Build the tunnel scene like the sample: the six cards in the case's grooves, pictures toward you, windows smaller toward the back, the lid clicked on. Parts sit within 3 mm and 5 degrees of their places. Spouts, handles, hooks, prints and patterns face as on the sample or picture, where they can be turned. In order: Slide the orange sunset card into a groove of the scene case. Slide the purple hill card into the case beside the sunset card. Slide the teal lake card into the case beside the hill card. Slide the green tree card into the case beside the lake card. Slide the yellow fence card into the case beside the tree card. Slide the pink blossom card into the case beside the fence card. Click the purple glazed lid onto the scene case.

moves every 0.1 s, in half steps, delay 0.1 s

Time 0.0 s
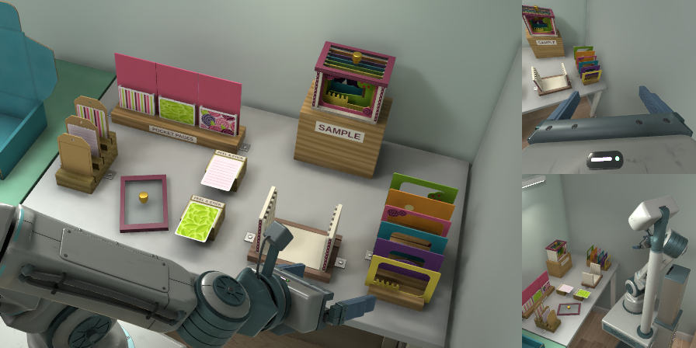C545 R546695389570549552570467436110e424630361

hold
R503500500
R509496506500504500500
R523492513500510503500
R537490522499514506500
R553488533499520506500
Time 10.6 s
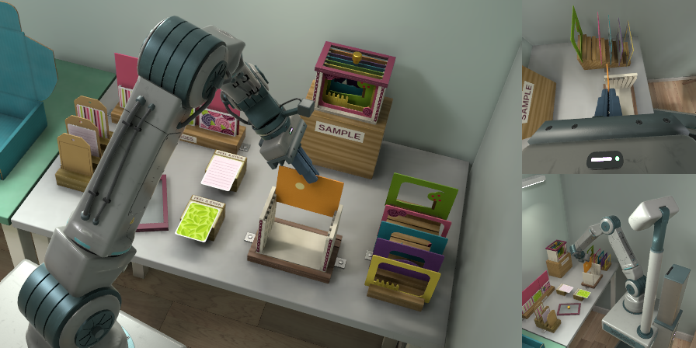C545 R549744486562576479470499405001e491639436

R498570501e526534531
R500562500
R500548500
R500532500
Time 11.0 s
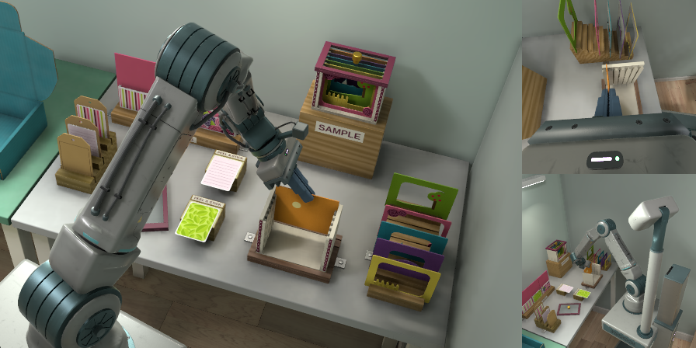C545 R549757486563575479470498405001e495646442

R500520500
R500510500
hold
hold
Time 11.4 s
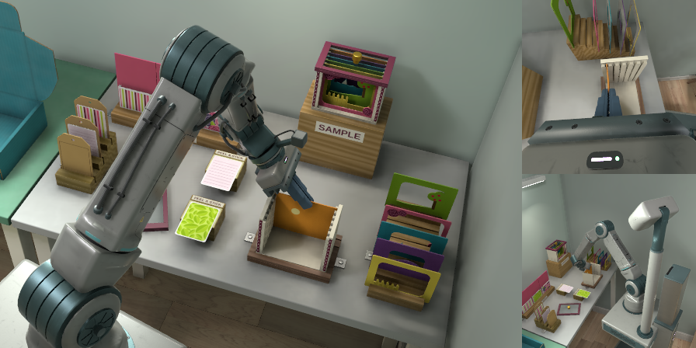C545 R549761486563575479470498405001e497648445

R500500500500500500510
R499500498500500500507
hold
hold
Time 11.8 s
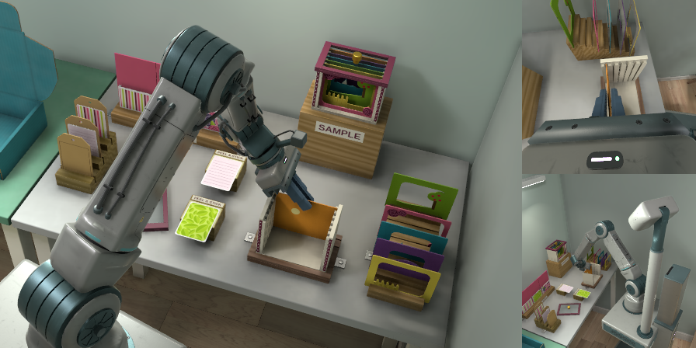C545 R549761486563575479470498405007e497648445

hold
hold
hold
R508488497
R516476495
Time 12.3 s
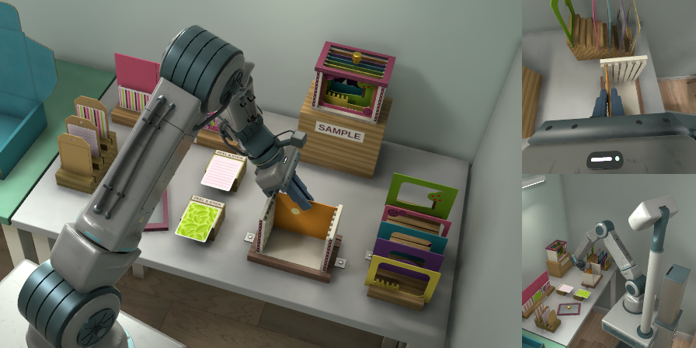C545 R549761486563575479470498405007e497648445

R526466491
R536462488500500500506
R556460477
R572464463503500500500
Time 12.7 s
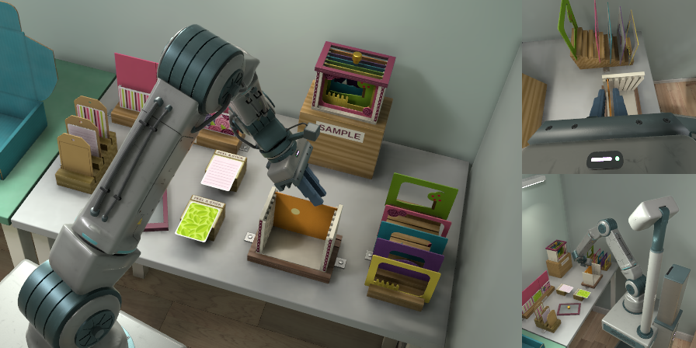C545 R556753484563575479470498405013e497645441

R580480444505500504500
R585496430507500502500
R588506428507500502500
R591508435506500501500
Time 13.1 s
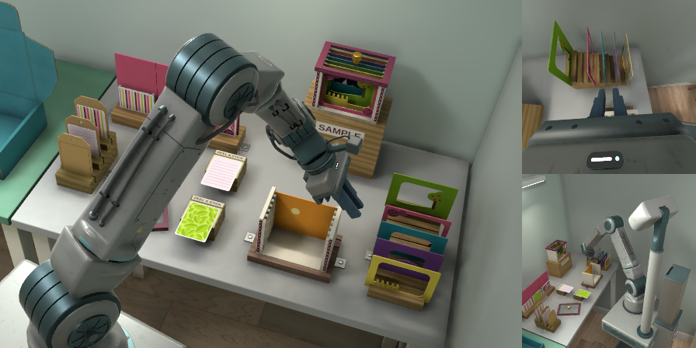C545 R573750471561577482470502405013e501642432

R590508446504500502500
R584508458
R563506474e534518482
R539504488
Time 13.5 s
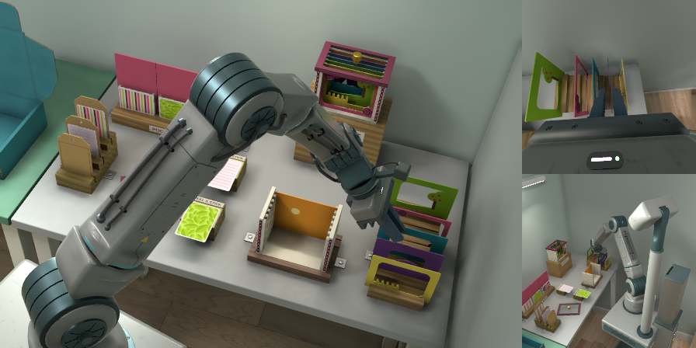C545 R592752460560578483470503405013e509645426

R516502495
R504500499
hold
R500500500
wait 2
R504508499
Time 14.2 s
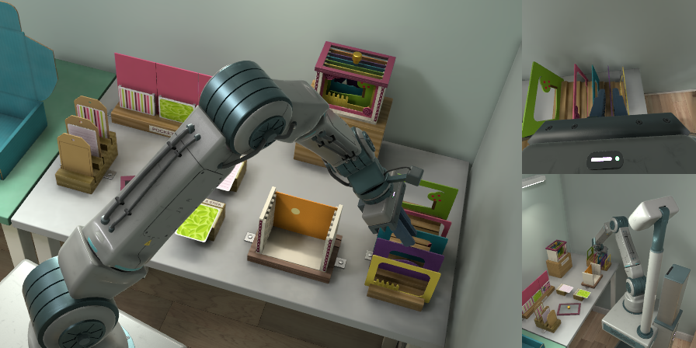C545 R595752459560578484470503405013e512647424

R509516498
R512526496
R512530496
R509528498
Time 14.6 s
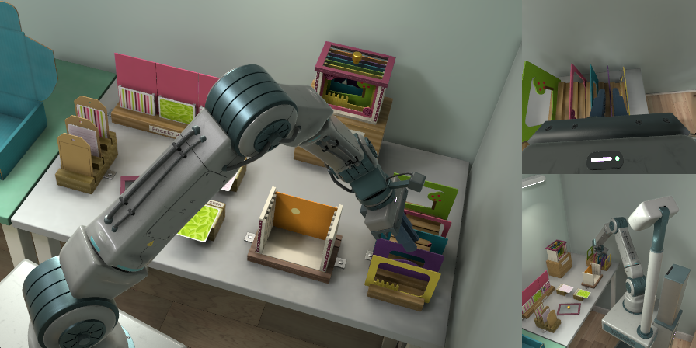C545 R597757458560578483470503405013e514649425

R506522501502498499500
R500512500
R499504498
hold
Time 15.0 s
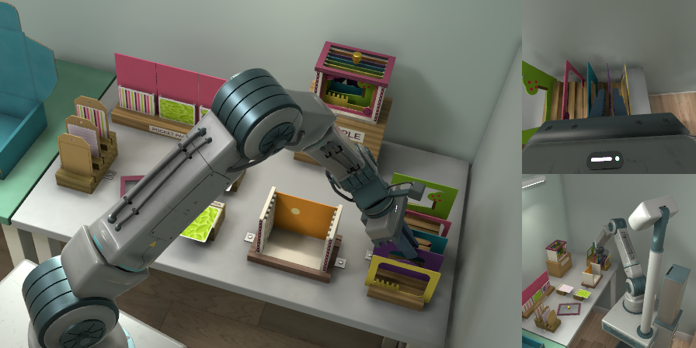C545 R598761458561578484471504404013e516652427

R500500500500500500487
R500500500
hold
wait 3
R500488500
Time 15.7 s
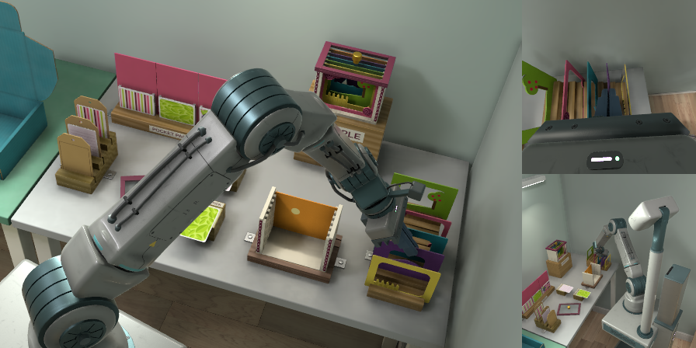C545 R598761458561578484471504404002e516652427

R499474498
R494460499
R491448502
R482430506
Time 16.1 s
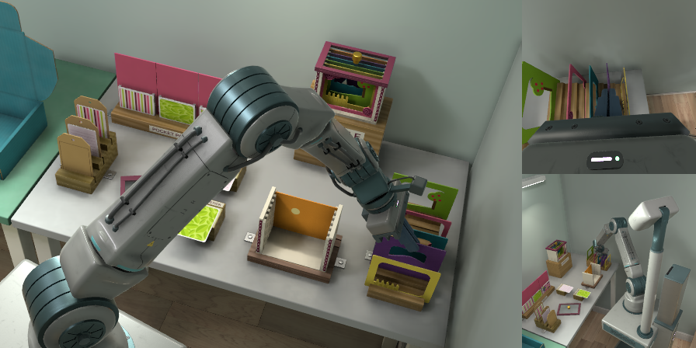C545 R598756458561578485471504405002e514649425

R470416510
R458408514
R449414519
R433436531500500503500
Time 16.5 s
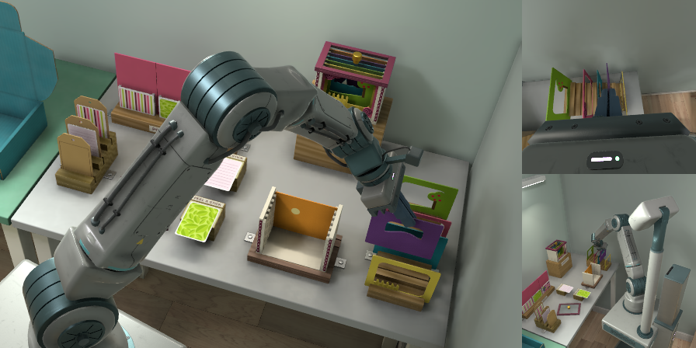C545 R592739460561578485471504404002e505640420

R419462542498502504500
R409484549496500505500
R408496550496500505500
R406502552499500506500
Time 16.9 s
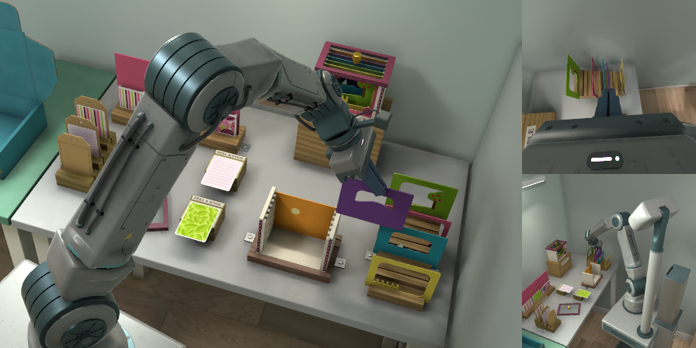C545 R575729469559579484471502404002e495634420

R408504550499500506500e481496515
R417506543
R433508534500500503500
R454514522500500503500
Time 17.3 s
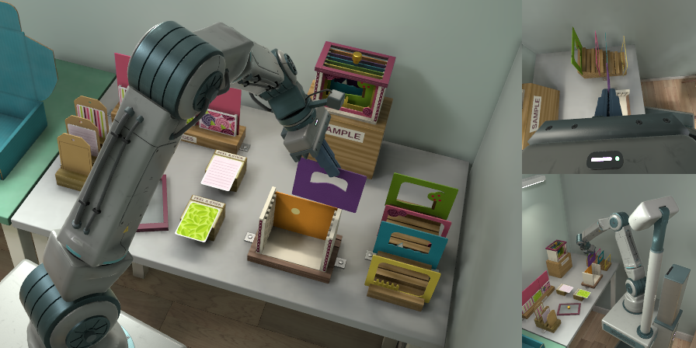C545 R556730479557581483470501404002e490633424

R474516512
R491512504
hold
hold
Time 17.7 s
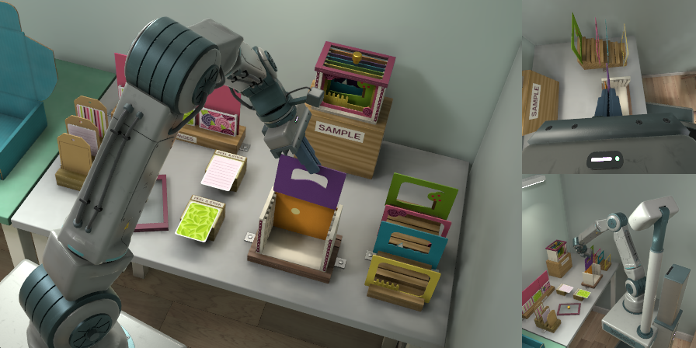C545 R549733482556581483470500404002e489633426

hold
hold
R500502500
R500506500
R500510500
